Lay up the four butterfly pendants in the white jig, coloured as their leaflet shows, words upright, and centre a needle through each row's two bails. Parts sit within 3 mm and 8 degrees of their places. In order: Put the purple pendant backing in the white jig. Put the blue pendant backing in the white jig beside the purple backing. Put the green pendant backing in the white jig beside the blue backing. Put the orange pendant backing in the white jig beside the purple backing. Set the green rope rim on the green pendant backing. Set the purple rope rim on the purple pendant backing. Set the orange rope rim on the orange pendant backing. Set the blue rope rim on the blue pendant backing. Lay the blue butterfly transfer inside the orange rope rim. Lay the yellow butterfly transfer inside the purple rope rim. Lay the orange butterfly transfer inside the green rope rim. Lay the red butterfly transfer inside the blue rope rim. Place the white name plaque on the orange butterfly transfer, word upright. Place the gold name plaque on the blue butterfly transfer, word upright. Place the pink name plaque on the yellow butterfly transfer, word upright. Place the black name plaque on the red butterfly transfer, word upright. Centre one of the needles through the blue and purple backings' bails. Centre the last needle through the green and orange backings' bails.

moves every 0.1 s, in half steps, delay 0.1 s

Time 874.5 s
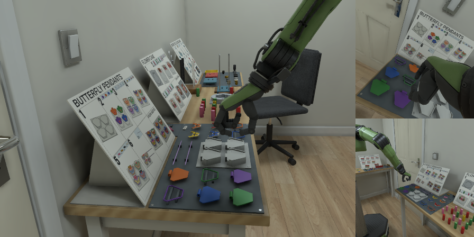C519 R533572432498599486402500518008t517530606i518563608m506543574r490540566e605471451

R485488499
hold
hold
hold
R500502500
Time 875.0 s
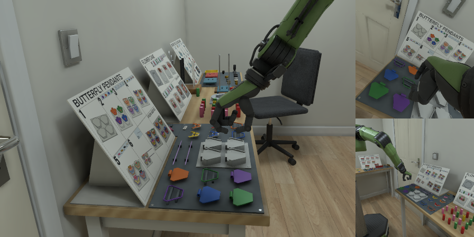C519 R531571432498599486402500518008t517530606i518563608m506543574r490540566e603469452

R500510500e504514499
R500524500e504528499
R500540500e508544498
R498552498e514558497
R498556498e517564494
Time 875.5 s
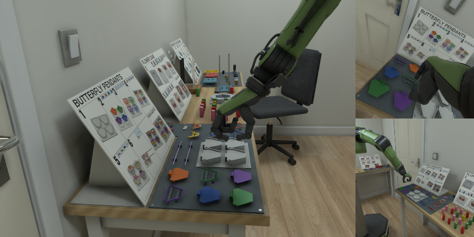C519 R531579432497599486402499518008t517530606i518563608m506543574r490540566e604478452

R498554498e511556496
R496550499e506550499
R496548499e500546500
R496548499e500546500
R496548499e502546500
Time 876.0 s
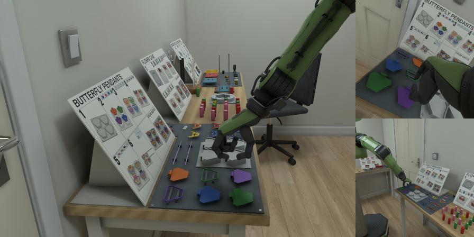C519 R531592432496599486402499518008t517530606i518563608m506543574r490540566e605492451

R496544499e496540501
R496534499e482526504
R498520498e486514503
hold
hold
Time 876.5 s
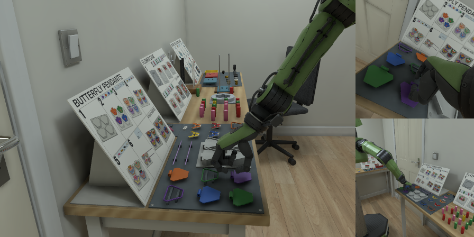C519 R531599432497599486402500518008t517530606i518563608m506543574r490540566e603498452

hold
hold
hold
hold
hold
hold
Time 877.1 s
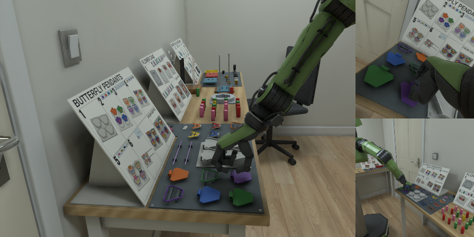C519 R531599432497599486402500518008t517530606i518563608m506543574r490540566e603498452

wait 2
R500504500501500504500
R500510500502502508500
R500512500502502508500
R500510500501500506500
R500508498501500504500
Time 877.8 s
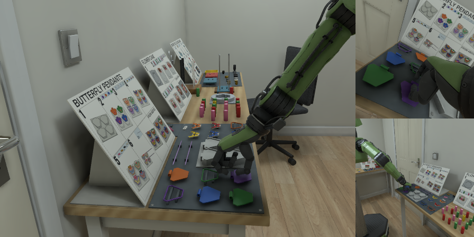C519 R531601432493599487402495519008t517530606i518563608m506543574r490540566e609504450

R500508498501500504500
Rt501500501
hold
hold
R500500502500500498500
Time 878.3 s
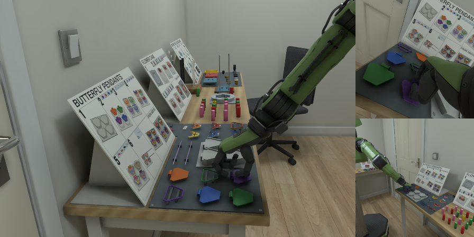C519 R531602432491599488402493519006t517532605i518563608m506543574r490540566e611506449

R500498500t500499503
R500498500500500498500t500498502
hold
hold
hold
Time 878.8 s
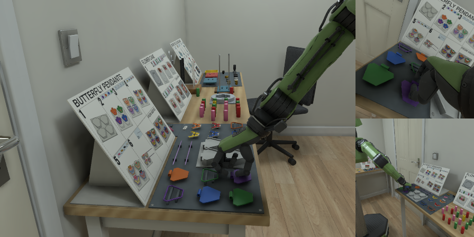C519 R531601432492599487402495519007t518531607i518563608m506543574r490540566e609504450

hold
Rt500504500i500496500
Rt500505500i500495500
Ri501495500
Ri501495500
Rt500502499i500500499
hold
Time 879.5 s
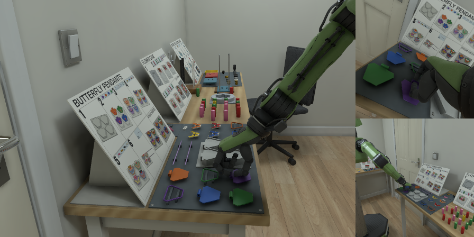C519 R531601432492599487402495519000t518536607i519557608m506543574r490540566e609505450

Rt500502500
Rt500502500
Rt500503500
Rt500504500
hold
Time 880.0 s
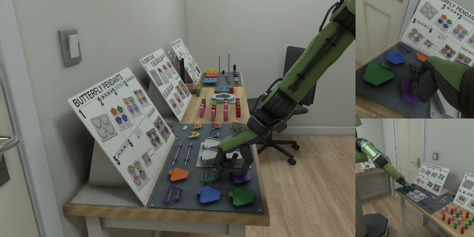C519 R531601432492599487402495519000t518539607i518559607m506543574r490540566e609505450

Rt500499499
Rt500501498i500497499m500500499r500500498
Rt500503497i501495498m500500497r500500497
hold
Rm500500497r500500497
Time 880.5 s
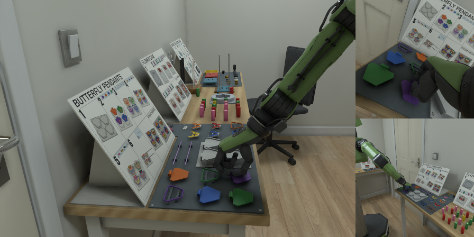C519 R531601432492599487402495519000t518539606i519558607m506544572r490540564e609505450

Rm500500497r500500497
Rm500500497
Rm500500497r500500497
hold
Rm500500497r500501497
R500496500
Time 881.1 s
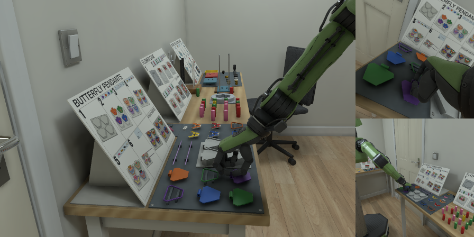C519 R531601432492599487402495519000t518539606i519558607m506544567r490540559e609505450

R500488500m500500497r500501498e500490500
R500482500e502482500
R500484498e502486500
Rm500501499r500501499
hold
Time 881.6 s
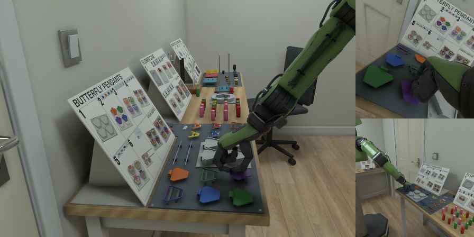C519 R531598432492599488402495519000t518539606i519558607m506544564r490541557e609502450

R500500500
hold
hold
R500496500
R500488500e502490500
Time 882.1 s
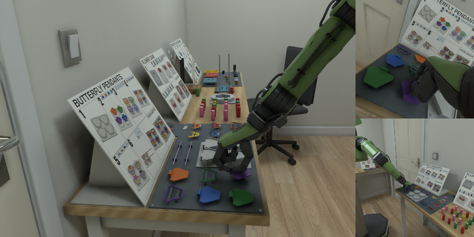C519 R531598432492599487402495519000t518539606i519558607m506545563r490542556e609501450

R500480500e502482500
R502484500e502484500
hold
hold
hold
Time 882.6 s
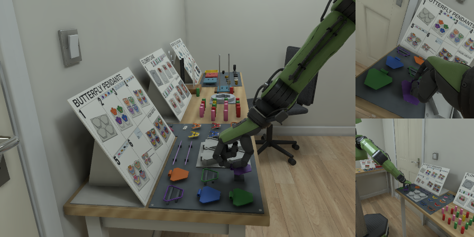C519 R531595432492599487402495519000t518539606i519558607m506545563r490542556e609499450

hold
R499494515501502496500
R499490533500502492500
R497496556498502492500
R499502574499502494500
R505504581498502498500
